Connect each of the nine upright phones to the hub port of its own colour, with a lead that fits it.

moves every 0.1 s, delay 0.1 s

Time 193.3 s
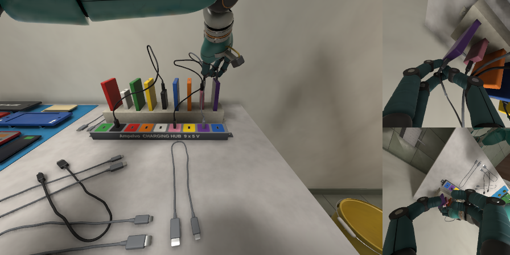C533 R561475317474597500426480436016t500483629i512516631m488516630e616450261 L520522363512571569421549464000t500500642i512487647m488504643e448486285 E500533

hold
hold
Lt500476482i500529485m500517488
Lt500495494i500513493m500499497
Lt500520502i500491499m500475503
Lt500531503i500482500m500468504
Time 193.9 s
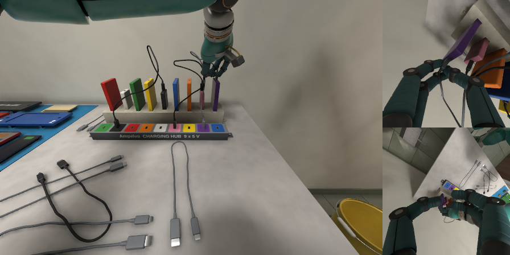C533 R561475317474597500426480436016t500483629i512516631m488516630e616450261 L520522363512571570421549464000t500502642i512487646m488502642e448486285 E500533

Li500479500m500468504
Li500487501m500482501
Li500495500
hold
Li500501500
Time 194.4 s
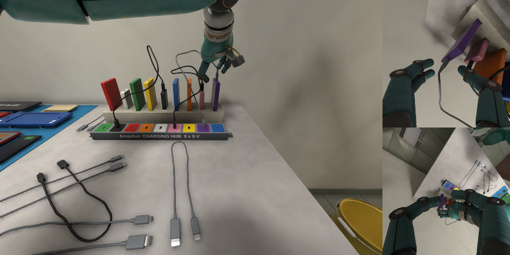C533 R561475317474597500426480436016t500483629i512516631m488516630e616450261 L520522363512571570421549464046t500532645i512468646m488469646e448486285 E500533

hold
L499497497
L498490491
L497481481
L496473467500501501500
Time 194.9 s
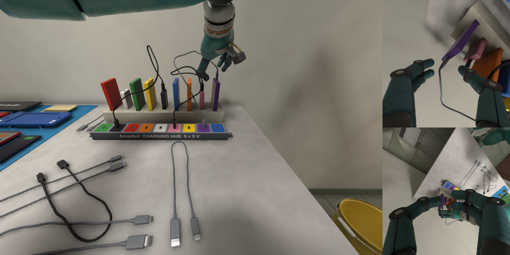C533 R561475317474597500426480436016t500483629i512516631m488516630e616450261 L519519360512571570421549464046t500532645i512469646m488469646e447486285 E500533

L494472453501505505500e476490503
L492480443503511510500e473490502
L488490439505518515500e470492500
L481496440507524520500e466491499
L470499449508526523500e459486496
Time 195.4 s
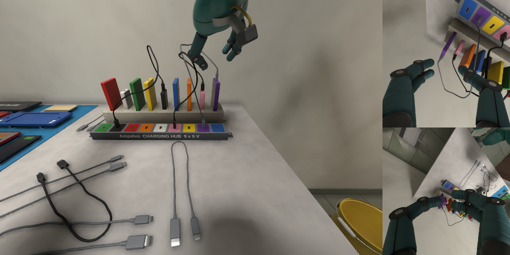C533 R561475317474597500426480436016t500483629i512516631m488516630e616450261 L514509333515568571408537484046t500532645i512469646m488469646e434482286 E500533

L458498462509526524500
L456496475508523521500
L465498486505516516500
L478498494503509510500
L491499499501504505500
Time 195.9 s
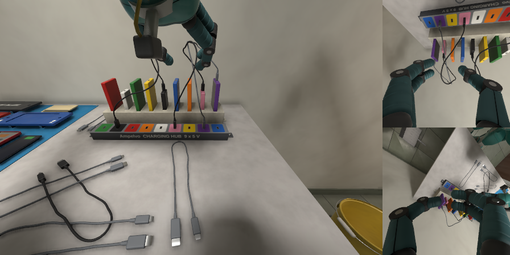C533 R561475317474597500426480436016t500483629i512516631m488516630e616450261 L495507317520564574403502524046t500532645i512469646m488469646e410474282 E500533

L498500500
L500500501500500500500
hold
L500500500
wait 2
L490499500499497500500
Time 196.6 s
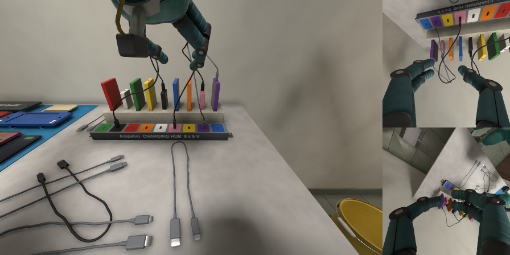C533 R561475317474597500426480436016t500483629i512516631m488516630e616450261 L494507317520564574404499526046t500532645i512469646m488469646e408472280 E500533

L478498500497493500500
L464497500495487500500
L456496500495484500500
L460497500496486500500
L471498500497490501500
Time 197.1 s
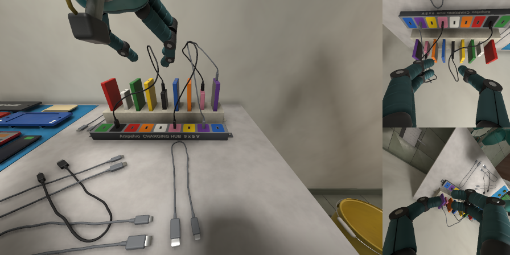C533 R561475317474597500426480436016t500483629i512516631m488516630e616450261 L477506317506569572400501507046t500532645i512469646m488469646e401470277 E500533

L486499500498494501500
L496499500
hold
hold
hold
B500503500
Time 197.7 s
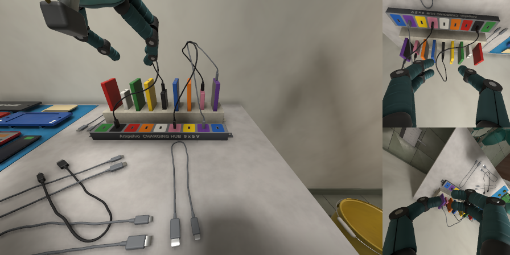C533 R561475317474597500426480436016t500483629i512516631m488516630e616450261 L472505317500571571400500500046t500532645i512469646m488469646e397469275 E500533

B501509500
B501516500
B501523500
B501528499
B501531499
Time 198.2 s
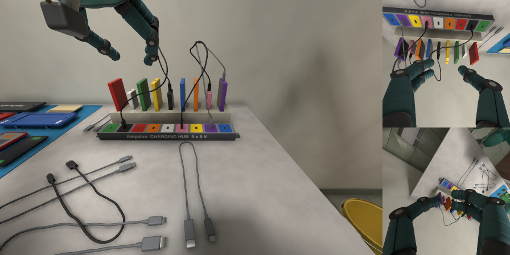C533 R561475317474597500426480436016t500483629i512516631m488516630e617450261 L472505317500571571400500500046t500532645i512469646m488469646e398469275 E500533

B501533500
B501534500
B501535499
B501533499
B501530500
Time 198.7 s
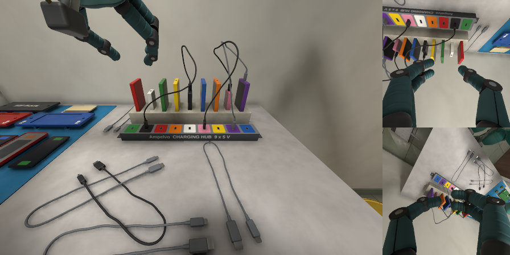C533 R561475317474597500426480436016t500483629i512516631m488516630e617450261 L472505317500571571400500500046t500532645i512469646m488469646e399469275 E500533

B500526500
B500521500
B501515500
B501509500
hold
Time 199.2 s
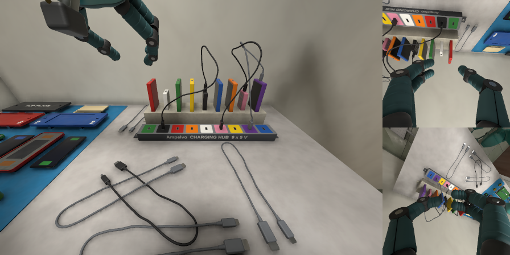C533 R561475317475597500425481436016t500483629i512516631m488516630e616450261 L472505317500571571400500500046t500532645i512469646m488469646e398469275 E500533

hold
hold
hold
hold
R497504499498506500500t500504500i500497500m500498500 L498500500t500498500i500502500m500502500
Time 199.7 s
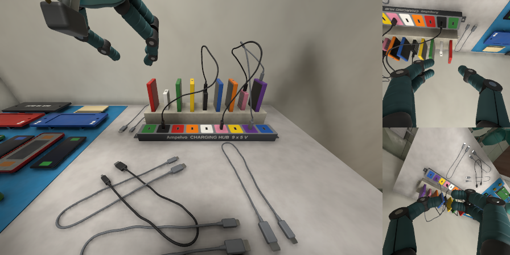C533 R561475317474597500426480436016t500483629i512516631m488516630e616450261 L472505317500571571400500500046t500532645i512469646m488469646e397469275 E500533

R495508498497513499500t500505500i500495500m500495500 L498500500t500496500i500505500m500505500
R492514496494523498500i500495500 Lt500496500
R488520494492533498500t500501500i500499500m500499500 Lt500496500i500505500m500505500
R484527493490542498500t500503498i500498498m500499499 Lt500499500i500501500m500501500
R483530491489548497500t500500499i500499500m500499500 Lt500490498i500507499m500507499
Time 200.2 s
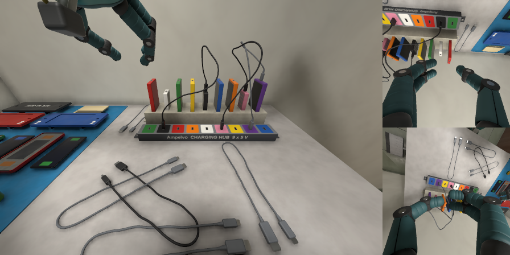C533 R557482315477597500406478473007t500488629i512512631m488512630e616452261 L471505317500571571400500500036t500528645i512475646m488474646e397469275 E500533

R482531491489550497500t500502499i500496499m500497499e499502502 Lt500498500i500501500m500502500
R482531491490551497500t500504498i500495498m500495498e497501503 Lt500492498i500507499m500507499
R482531491490552497500t500500501i500499500m500499500e496504505 Lt500502501i500499500m500499500
R482531492491552497500i500502502m500501502e495505506 L500500500i500498501
R482533492492552497500i500503502m500502502 Li500497501m500497501
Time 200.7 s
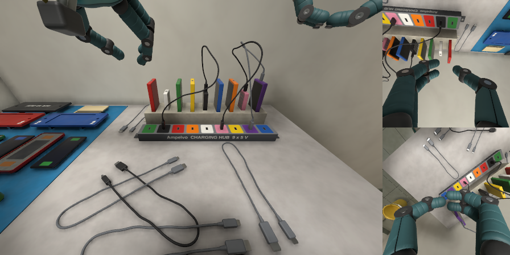C533 R547499310484599500423487562001t500490628i512508629m488509629e615454263 L471505317500571571400500500027t500522644i512479646m488478646e397469275 E500533

R483531492493552497500
R484533492493553497500
R485533493494553498500
R487534494495553497500
R488535494495552497500e490510509
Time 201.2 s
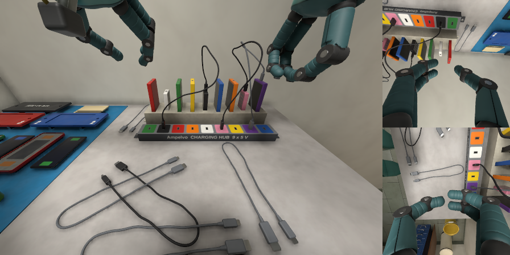C533 R539517306490599500507501600005t500489629i512511631m488510631e611458268 L471505317500571571400500500031t500524645i512477647m488476647e397469275 E500533

R490535496496552497500e490511509
R492535497497553497500e490514508
R494537497497553497500e491517508
R496537498498551497500e491518506
R497541499499546497500e491522505
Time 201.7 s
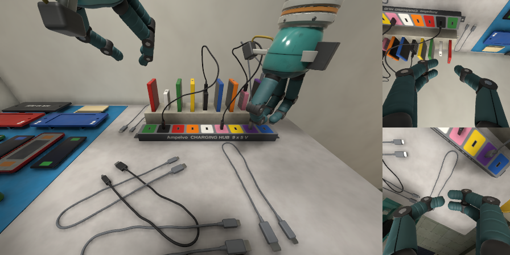C533 R534536303496600500586503551005t500489629i512511631m488510631e605465272 L471505317500571571400500500031t500524645i512477647m488476647e397469275 E500533

R498542500500539498500e492523504
R499543499499528499500
R500539500500518499500
R500529501501509499500
R500520500
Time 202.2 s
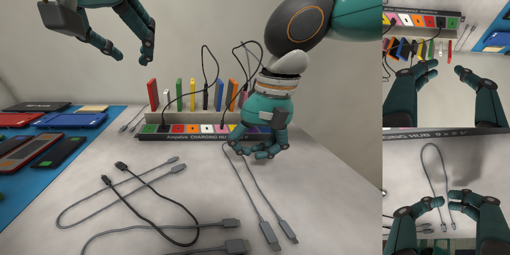C533 R534557303500600500600500499005t500489629i512511631m488510631e601478274 L471505317500571571400500500031t500524645i512477647m488476647e397469275 E500533

R500510500
hold
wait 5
R500501499
R501502498
R502503498
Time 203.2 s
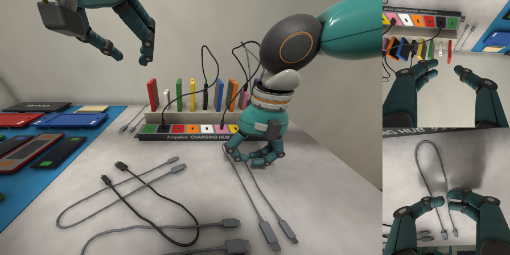C533 R534561303500600500600500498005t500489629i512511631m488510631e600481274 L471505317500571571400500500031t500524645i512477647m488476647e397469275 E500533

R503503498500500501500
R502504499
R501504500
R500505500
R500506500
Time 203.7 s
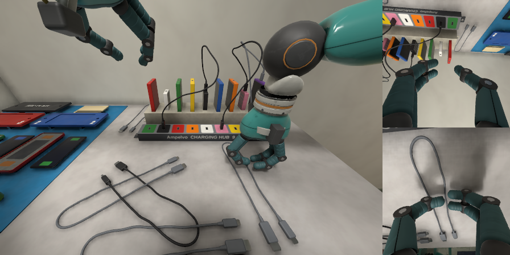C533 R535563302499600500600501498005t500489629i512511631m488510631e601482273 L471505317500571571400500500031t500524645i512477647m488476647e396469275 E500533

R500506500
R500505500
R500505500
R500506500
R500506500
